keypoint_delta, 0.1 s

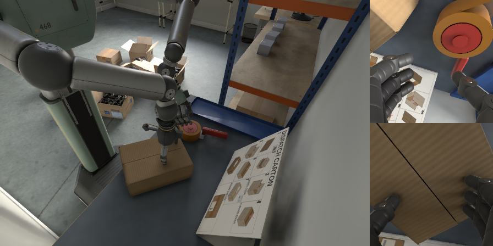R -47 654 473, -1 100 2, 18 -2 98, 90, tips 0 -54 145, 23 53 147, 0 53 146, -23 53 146. L 36 628 637, 42 85 -33, 35 18 92, 53, tips 0 38 145, 23 -33 147, 0 -32 146, -23 -32 147. Base. Camera 776, 3 72 70, 100 -4 0

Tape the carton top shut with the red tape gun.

R500508496499503497499499509t500494501i500500500m500499500r500503500 L543520504496500505505511524t500490499i500505500m500504500r500504499 B500500500
